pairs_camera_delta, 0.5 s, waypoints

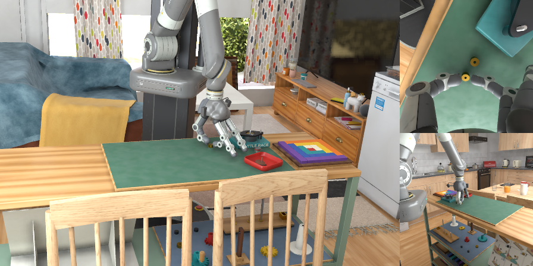R 41 41 1721, -6 94 34, 77 26 -58, 18, tips 0 -22 158, 30 125 157, 0 19 160, -30 122 159. Base. Camera 1494, 6 -94 -35

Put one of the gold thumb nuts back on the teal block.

position x=+0 y=+0 z=+0 grip=-9 thumb thumb_x=+0 thumb_y=+4 thumb_z=+0 index index_x=+0 index_y=-1 index_z=+1 middle middle_x=+0 middle_y=-4 middle_z=-1 ring ring_x=+0 ring_y=+3 ring_z=-3 | base forward=+0 left=+0 turn_left=+0.0
